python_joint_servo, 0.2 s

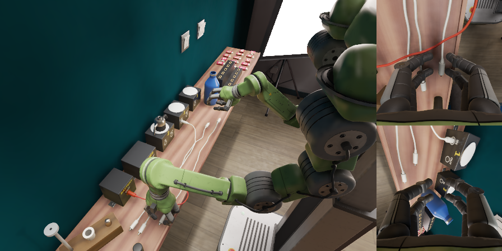R joints -16 -37 37 126 124 106 147, 445 -192 148, 67 -20 -71, 74 23 64, 25, tips 18 -21 147, 18 20 147, -18 21 147, -18 -21 147. L joints 21 -18 55 72 126 140 105, 432 337 15, 0 1 -100, -100 0 0, 24, tips 19 20 146, 18 -20 146, -18 -20 146, -18 21 146. Torso joints 739. Base. Camera 214 621 766, 30 -67 -68, -91 -42 2
right.servo_j([-0.284, -0.642, 0.651, 2.207, 2.161, 1.850, 2.564])
right.gripper.move(0.025)
right.move_thumb(0.018, -0.021, 0.147)
right.move_index(0.018, 0.020, 0.147)
right.move_middle(-0.018, 0.021, 0.147)
right.move_ring(-0.018, -0.021, 0.147)
left.servo_j([0.372, -0.321, 0.960, 1.261, 2.198, 2.436, 1.828])
left.gripper.move(0.024)
left.move_thumb(0.019, 0.020, 0.146)
left.move_index(0.018, -0.020, 0.146)
left.move_middle(-0.018, -0.020, 0.146)
left.move_ring(-0.018, 0.021, 0.146)
torso.move(0.739)
base.move(0.000, 0.000, 0.000)

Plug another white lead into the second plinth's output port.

right.move_middle(-0.018, 0.020, 0.147)
right.move_ring(-0.018, -0.020, 0.147)
left.servo_j([0.351, -0.330, 0.957, 1.273, 2.197, 2.441, 1.845])
left.gripper.move(0.025)
left.move_index(0.018, -0.021, 0.146)
left.move_middle(-0.018, -0.021, 0.147)
left.move_ring(-0.018, 0.021, 0.147)
